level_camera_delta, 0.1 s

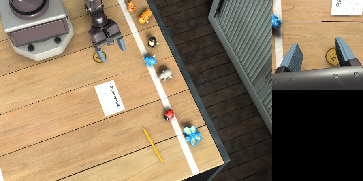R -76 1204 671, 28 84 -46, -85 -1 -53, 71. Camera 1967, 1 92 40, 100 -1 0

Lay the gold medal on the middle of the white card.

R486500502501519500500
